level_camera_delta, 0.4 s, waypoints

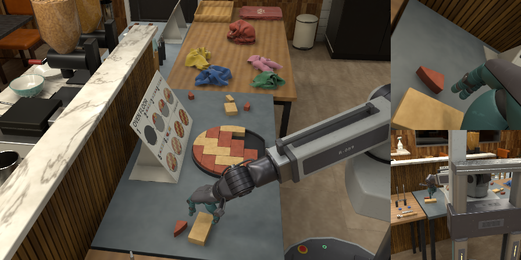R 6 877 731, 1 100 1, -85 0 53, 65, tips 14 8 122, 24 88 123, 6 88 123, -9 31 78, -18 32 70. Base. Camera 1745, -1 59 81, 100 2 0

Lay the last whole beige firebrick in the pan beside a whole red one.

R486508478499477501501t500500500m500500500r500500499l500500501 B500500500
